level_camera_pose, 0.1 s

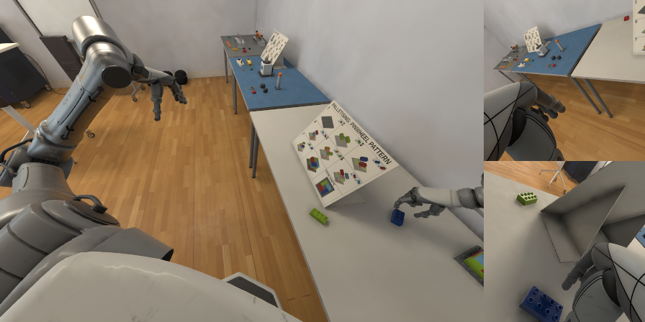R 645 607 280, 0 100 1, -79 0 62, 31, tips 13 18 134, 17 83 135, 7 47 80, -11 43 71. L -242 300 508, 0 100 0, -40 0 -91, 104, tips 9 10 133, 25 -112 135, 7 -113 135, -11 -113 131. Base. Camera 666, 0 75 66, 100 0 0
R661652320500600501421500562031t500500500i500500500m500500500r500500500 L440575377500600500460500409104t500500500i500500500m500500500r500500500 B500500500

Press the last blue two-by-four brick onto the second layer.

R661652320500600500421500561030
